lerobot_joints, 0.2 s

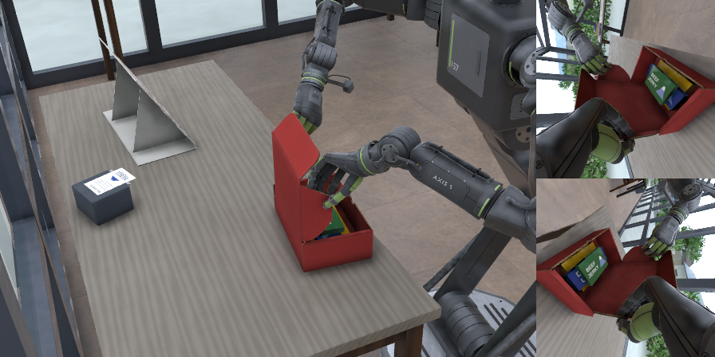R joints 94 58 -112 122 53 -26 -16, 473 -133 194, 61 -2 -79, 3 100 0, 1, tips 14 33 123, 20 45 124, 4 52 124, -12 60 121, -27 60 109. L joints 37 50 -43 121 58 -55 -46, 479 136 195, 63 2 -78, -5 100 -1, 3, tips 14 -34 123, 20 -47 123, 5 -56 125, -12 -63 121, -27 -63 110. Torso joints 464. Base. Camera 824 1212 975, -17 -83 -54, -97 24 -7
{"right_j1.pos": 94.0, "right_j2.pos": 57.9, "right_j3.pos": -112.3, "right_j4.pos": 121.8, "right_j5.pos": 53.1, "right_j6.pos": -25.8, "right_j7.pos": -16.0, "right_grip.pos": 1, "right_thumb_x.pos": 13.6, "right_thumb_y.pos": 32.7, "right_thumb_z.pos": 123.2, "right_index_x.pos": 19.8, "right_index_y.pos": 45.3, "right_index_z.pos": 123.6, "right_middle_x.pos": 4.4, "right_middle_y.pos": 52.4, "right_middle_z.pos": 124.3, "right_ring_x.pos": -11.9, "right_ring_y.pos": 60.0, "right_ring_z.pos": 120.5, "right_little_x.pos": -27.5, "right_little_y.pos": 59.5, "right_little_z.pos": 108.5, "left_j1.pos": 37.1, "left_j2.pos": 50.4, "left_j3.pos": -43.0, "left_j4.pos": 121.4, "left_j5.pos": 58.3, "left_j6.pos": -54.9, "left_j7.pos": -46.0, "left_grip.pos": 3, "left_thumb_x.pos": 14.5, "left_thumb_y.pos": -33.6, "left_thumb_z.pos": 123.1, "left_index_x.pos": 20.2, "left_index_y.pos": -46.7, "left_index_z.pos": 122.8, "left_middle_x.pos": 4.5, "left_middle_y.pos": -56.0, "left_middle_z.pos": 124.8, "left_ring_x.pos": -12.3, "left_ring_y.pos": -63.0, "left_ring_z.pos": 121.4, "left_little_x.pos": -27.4, "left_little_y.pos": -62.6, "left_little_z.pos": 109.6, "t1.pos": 463.9, "forward.pos": 0.0, "left.pos": 0.0, "turn_left.pos": 0.0}

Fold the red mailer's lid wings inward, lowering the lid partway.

{"right_j1.pos": 82.5, "right_j2.pos": 54.8, "right_j3.pos": -101.1, "right_j4.pos": 127.1, "right_j5.pos": 31.0, "right_j6.pos": -42.7, "right_j7.pos": 8.4, "right_grip.pos": 0, "right_thumb_x.pos": 16.6, "right_thumb_y.pos": 46.8, "right_thumb_z.pos": 119.2, "right_index_x.pos": 20.2, "right_index_y.pos": 38.4, "right_index_z.pos": 120.8, "right_middle_x.pos": 4.7, "right_middle_y.pos": 47.6, "right_middle_z.pos": 122.2, "right_ring_x.pos": -11.9, "right_ring_y.pos": 59.8, "right_ring_z.pos": 120.4, "right_little_x.pos": -27.7, "right_little_y.pos": 60.1, "right_little_z.pos": 109.1, "left_j1.pos": 33.5, "left_j2.pos": 44.7, "left_j3.pos": -43.0, "left_j4.pos": 126.6, "left_j5.pos": 37.9, "left_j6.pos": -61.3, "left_j7.pos": -27.7, "left_grip.pos": 0, "left_thumb_x.pos": 15.5, "left_thumb_y.pos": -45.6, "left_thumb_z.pos": 120.1, "left_index_x.pos": 20.1, "left_index_y.pos": -43.6, "left_index_z.pos": 121.2, "left_middle_x.pos": 4.3, "left_middle_y.pos": -48.3, "left_middle_z.pos": 122.2, "left_ring_x.pos": -12.3, "left_ring_y.pos": -61.0, "left_ring_z.pos": 121.4, "left_little_x.pos": -27.2, "left_little_y.pos": -59.8, "left_little_z.pos": 108.6, "t1.pos": 463.8, "forward.pos": 0.0, "left.pos": 0.0, "turn_left.pos": 0.0}
